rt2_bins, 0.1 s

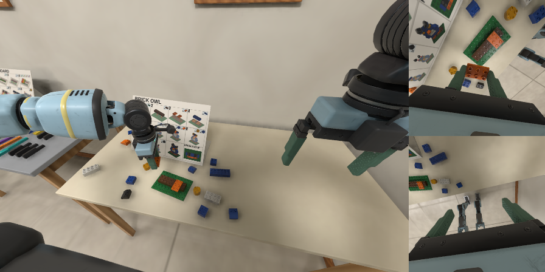R 397 -171 360, 0 0 -100, 0 -100 0, 110. L 490 269 150, 1 -1 -100, -95 -31 -1, 47. Base. Camera 193 16 568, 74 14 -65, 19 -98 0

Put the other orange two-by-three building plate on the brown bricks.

0 128 128 128 128 128 128 0 126 124 111 128 128 102 170 128 128 128
